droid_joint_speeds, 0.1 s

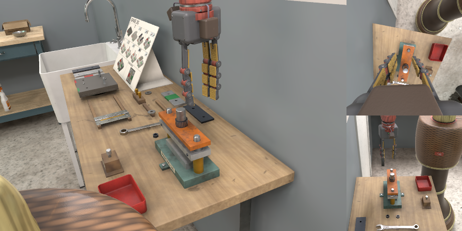R joints 32 16 32 94 0 38 122, 494 -290 229, 0 0 -100, -44 90 0, 48. Torso joints 395. Camera -88 -155 483, 88 -11 -46, -16 -98 -8

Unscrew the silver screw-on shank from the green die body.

[-0.34, 0.31, -0.06, -0.32, -0.01, 0.08, 1.68, 0.64, 0.000]
